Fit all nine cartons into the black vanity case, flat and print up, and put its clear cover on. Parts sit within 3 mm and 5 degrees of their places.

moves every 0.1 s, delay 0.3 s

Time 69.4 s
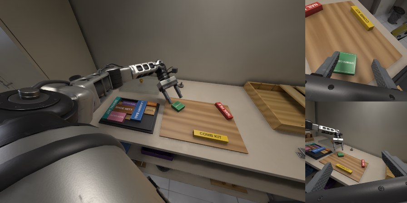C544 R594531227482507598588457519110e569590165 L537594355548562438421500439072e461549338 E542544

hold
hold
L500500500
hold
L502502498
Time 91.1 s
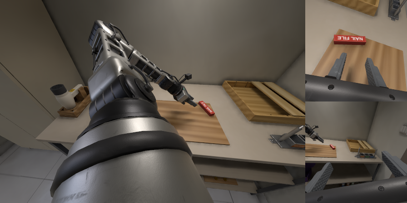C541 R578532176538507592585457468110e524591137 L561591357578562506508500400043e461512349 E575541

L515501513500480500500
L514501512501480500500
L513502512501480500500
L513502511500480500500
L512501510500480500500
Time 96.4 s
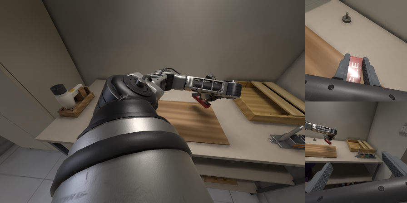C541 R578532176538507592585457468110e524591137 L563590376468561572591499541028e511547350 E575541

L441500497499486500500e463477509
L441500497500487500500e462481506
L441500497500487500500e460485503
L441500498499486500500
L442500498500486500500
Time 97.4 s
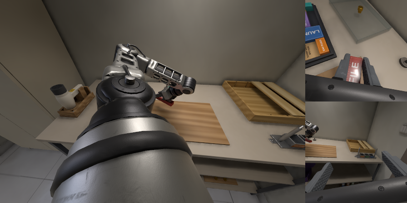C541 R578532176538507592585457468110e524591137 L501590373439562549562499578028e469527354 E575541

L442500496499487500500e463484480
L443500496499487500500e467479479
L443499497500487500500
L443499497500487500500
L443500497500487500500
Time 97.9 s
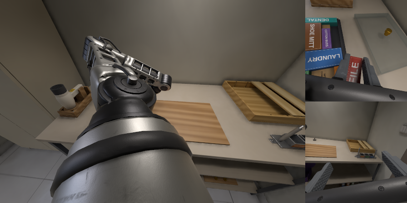C541 R578532176538507592585457468110e524591137 L474590372429562534544500590028e452521346 E575541

L445501496500488500500e477488476
L448505496500488500500e482493480
L457512497500490500500e489499488
L468518498500492500500
L483520499500495500500
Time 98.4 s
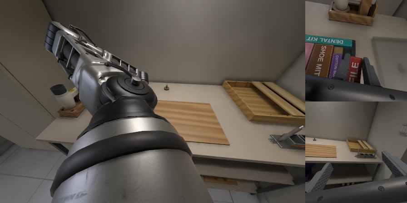C541 R578532176538507592585457468110e524591137 L441591370423562515520500598028e436511332 E575541

L493516500
L499509500
hold
hold
L497501497500499500500
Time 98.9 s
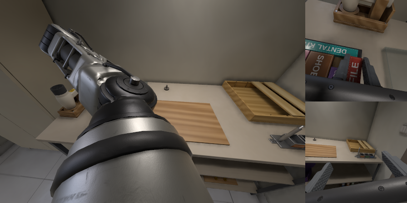C541 R578532176538507592585457468110e524591137 L431599369422562509511500599028e436513332 E575541

L493501495500498500500
L494502496
hold
L499502500
L500502500
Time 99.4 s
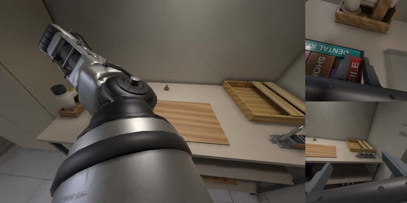C541 R578532176538507592585457468110e524591137 L430600368422562508510500600028e435513332 E575541

L500505500
L500507500
L500508499
L500508499
L500508500
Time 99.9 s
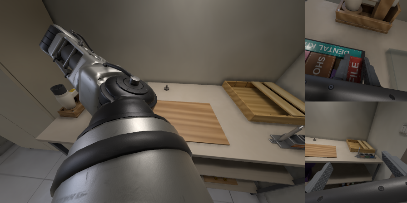C541 R578532176538507592585457468110e524591137 L429602367422562508510500600028e436514333 E575541

L500507500e501506502
L500506500
L500504500
hold
L500501500
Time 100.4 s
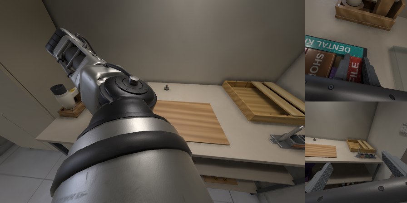C541 R578532176538507592585457468110e524591137 L429605367422562508510500600028e437515334 E575541

hold
hold
L500500500500500500524
hold
hold
hold
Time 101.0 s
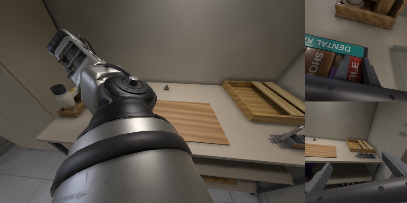C541 R578532176538507592585457468110e524591137 L429606367422562508510500600028e437516335 E575541

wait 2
L500486500
L501473501
L505466508500501500500
L510468517500503500500e497492494
L517475529500504500500e503499503
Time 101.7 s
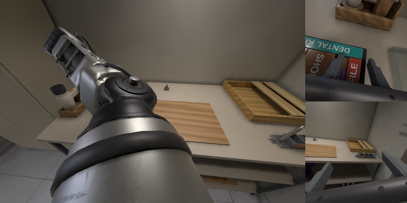C541 R578532176538507592585457468110e524591136 L429602367422562508510500600052e437515333 E575541

L522482538500505500500e512505514
L526489543500506501500e518507520
L526493544500506501500e521511522
L526495545501506500500
L526495545501506500500
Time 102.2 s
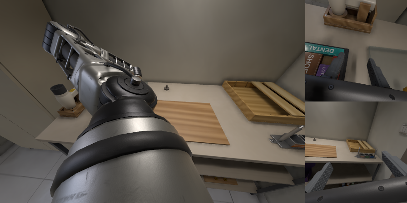C541 R578532176538507592585457468110e524591137 L437589381423562513516500599052e437512333 E575541

L526496544500506500500
L526496542500505500500
L523496537500505500500
L518497531501504500500
L513498523501503500500
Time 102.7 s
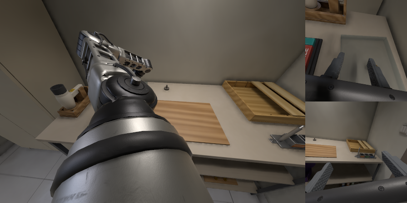C541 R578531176538507592585457468110e524591136 L453586407424562521527500596052e453519346 E575541

L510499516
L505499509
hold
hold
hold
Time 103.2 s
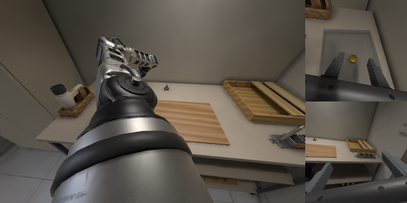C541 R578531176538507592585457468110e524591136 L460585418425562524531500595052e461523351 E575541

L495505501
L489511502
L485516502500499501500
L483519502
L484522503500499500500
L485523503
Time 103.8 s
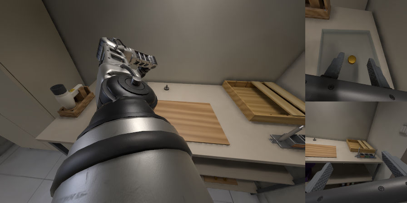C541 R578531176538507592585457468110e524591136 L457587419425562524531500595052e462523351 E575541

L491523501500499500500
L497521500
L500516500
L500511500
hold
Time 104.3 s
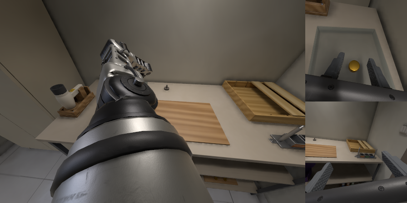C541 R578531176538507592585457468110e524591136 L450598420424561523529500596052e466525352 E575541

L500502500
hold
hold
L501500500500500500468
hold
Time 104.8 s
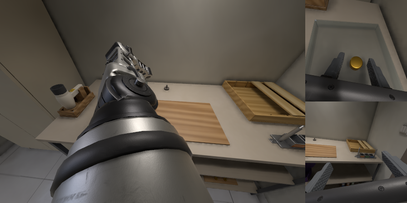C541 R578531176538507592585457468110e524591136 L450603420424561523529500596052e469528353 E575541

hold
hold
hold
hold
hold
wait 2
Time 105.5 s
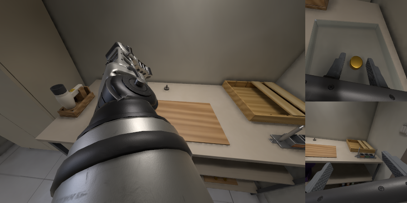C541 R578531176538507592585457468110e524591136 L450603420424561523529500596031e469528353 E575541

L500500500500500500493
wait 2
L500490500
L500479500
L498469500
L500466497500500500500
L500469485e472488488
L500474471500501500500
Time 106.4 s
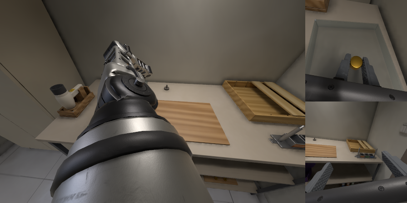C541 R578531176538507592585457468110e524591136 L450598420424561523529500596025e465525352 E575541

L499483458
L500490450500501501500
L500496445
L500499444500501500500
L499500444e480489481
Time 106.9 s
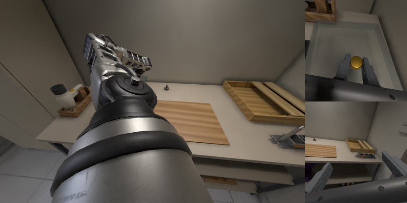C541 R578532176538507592585457468110e524591137 L450585406425561524531500595025e449517343 E575541

L500500444e482491482
L500500444500501500500e484492482
L500500444e487490484
L500502444499501501500e496484491
L500505447e502485497
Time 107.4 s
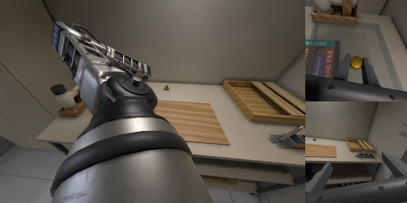C541 R578532176538507592585457468110e524591136 L450585377425561526533499594025e437510333 E575541

L499512455499500500500e504495502
L499518465499500500500e506504508
L500520478e509508513
L500517490e510509512
L500510497500500500500e506505507
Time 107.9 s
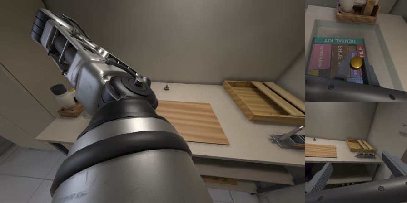C541 R578532176538507592585457468110e524591137 L450587353426561528535499594025e437506331 E575541

Le502502502
hold
L500499499
L500500499
L500502500
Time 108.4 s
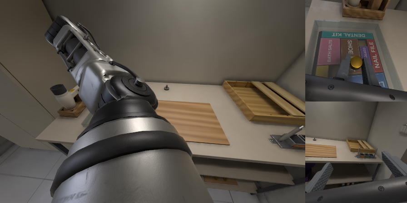C541 R578532176538507592585457468110e524591137 L450594347426561528535500594025e440509335 E575541

L500505500
L500507500
L500507500
L500507500
L500507500
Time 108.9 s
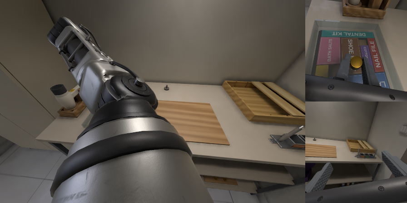C541 R578532176538507592585457468110e524591137 L450596347426561528535500594025e441510337 E575541

L500507500
L501506499
L500505499
L500504500
hold
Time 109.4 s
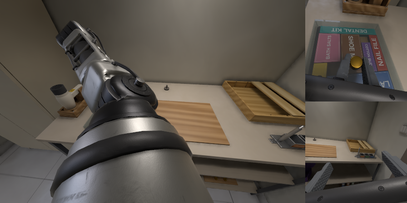C541 R578532176538507592585457468110e524591137 L450600347426561528535500594025e444512339 E575541

hold
L500501500500500500525
hold
hold
hold
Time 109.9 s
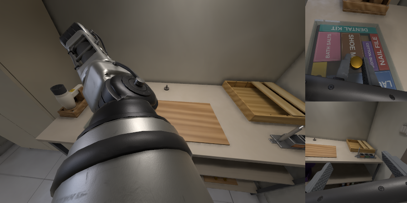C541 R578532176538507592585457468110e524591137 L449601347426561528535500594028e445513340 E575541

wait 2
L500490500
L500479500e487490486
L500469500e481485479
L500464500e485478478
L500463500e493470480
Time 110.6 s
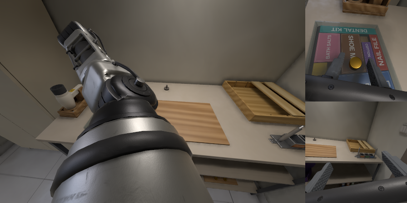C541 R578532176538507592585457468110e524591137 L449599347426561528535500594050e444512339 E575541

L500471501e498475485
L500485501e500488493
hold
hold
hold
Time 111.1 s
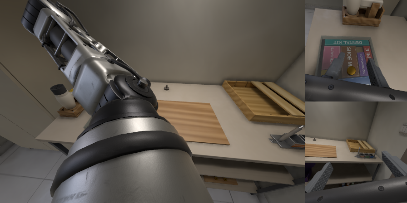C541 R578532176538507592585457468110e524591137 L450582347426561528535500594050e438500329 E575541

hold
hold
hold
hold
hold
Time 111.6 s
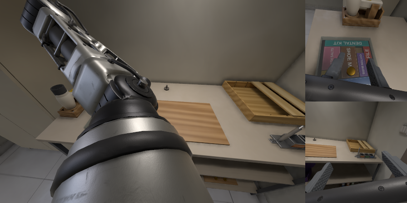C541 R578532176538507592585457468110e524591137 L450582347426561528535500594050e438499329 E575541

hold
hold
hold
hold
hold
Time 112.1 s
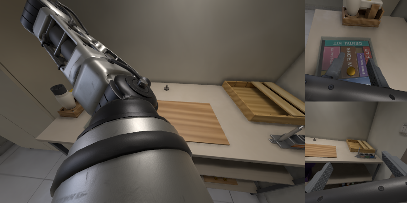C541 R578532176538507592585457468110e524591137 L450582347426561528535500594050e438499329 E575541

done
